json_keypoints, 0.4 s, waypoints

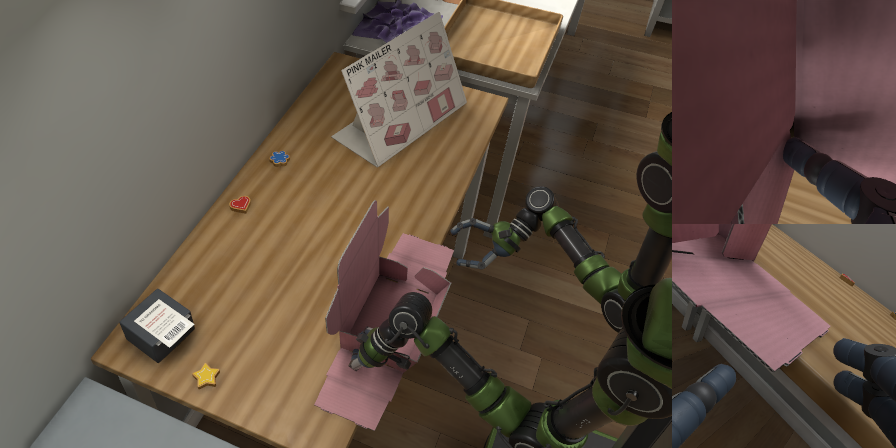R 468 -280 793, 87 42 -25, 48 -67 56, 64, tips 0 -41 146, 12 40 147, -12 40 146. L 583 117 803, 44 -31 -84, 13 95 -28, 0, tips 0 7 143, 12 -7 147, -12 -7 145. Base. Camera 291 892 2156, 27 -61 -75, -91 -41 0
{"right": {"points": [363.6, -330.5, 822.9, 448.1, -251.7, 769.7, 488.7, -308.3, 816.9], "thumb": [0.0, -40.9, 145.6], "index": [11.5, 40.4, 146.8], "middle": [-11.5, 40.3, 146.4]}, "left": {"points": [529.6, 154.4, 903.7, 584.3, 126.7, 800.0, 581.7, 107.7, 805.7], "thumb": [0.0, 7.0, 143.5], "index": [11.5, -7.3, 146.9], "middle": [-11.5, -6.8, 145.4]}, "base": [0.0, 0.0, 0.000]}

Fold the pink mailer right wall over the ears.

{"right": {"points": [394.1, -334.4, 805.0, 481.1, -251.2, 762.6, 520.7, -318.0, 802.3], "thumb": [0.0, -43.1, 145.7], "index": [11.5, 41.7, 146.7], "middle": [-11.5, 41.5, 146.4]}, "left": {"points": [530.0, 154.1, 896.4, 582.3, 126.0, 791.6, 579.7, 107.0, 797.3], "thumb": [0.0, -10.2, 135.3], "index": [11.5, 11.0, 138.1], "middle": [-11.5, 7.8, 138.5]}, "base": [0.0, -0.4, 0.000]}
